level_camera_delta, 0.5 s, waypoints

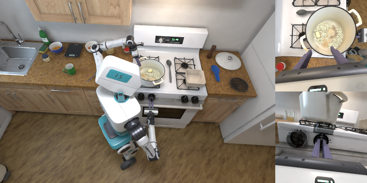R 164 1357 823, 6 1 100, 100 0 -6, 11. L 38 1092 1071, 31 95 4, 11 0 -99, 84. Base. Camera 2216, 2 83 56, 100 -2 0

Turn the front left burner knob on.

R499500500499500462490 L500500500 B500500500
